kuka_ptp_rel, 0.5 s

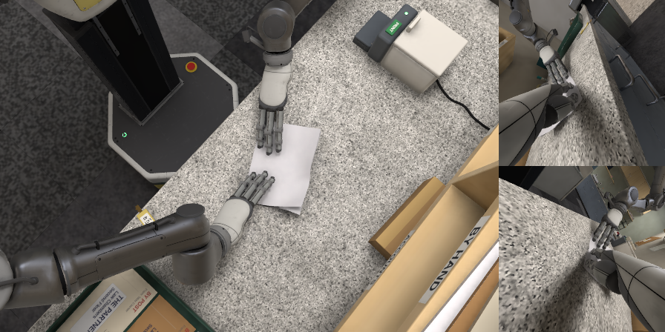R joints 57 57 -89 103 108 -24 -87, 554 -170 -12, 33 17 -93, -37 93 4, 38, tips 31 106 100, 29 155 104, 4 166 110, -19 156 105. L joints 58 48 -119 119 -22 -49 71, 440 89 -13, 36 11 -93, -38 92 -4, 39, tips 31 -105 99, 29 -155 104, 4 -166 110, -19 -156 106. Torso joints 849. Camera 623 -233 953, -15 17 -97, 75 66 -1

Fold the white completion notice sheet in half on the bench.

R: PTP_REL {A1 -0.01, A2 -0.02, A3 0.04, A4 -0.03, A5 0.03, A6 -0.05, A7 -0.02}
R: GRIP(42.5)
R: SET_thumb({thumb_x 0.0, thumb_y -3.0, thumb_z 4.0})
L: PTP_REL {A1 -0.01, A2 -0.01, A3 0.03, A4 -0.08, A5 0.01, A6 0.08, A7 0.01}
L: GRIP(41.7)
L: SET_thumb({thumb_x -0.1, thumb_y 0.3, thumb_z 0.5})
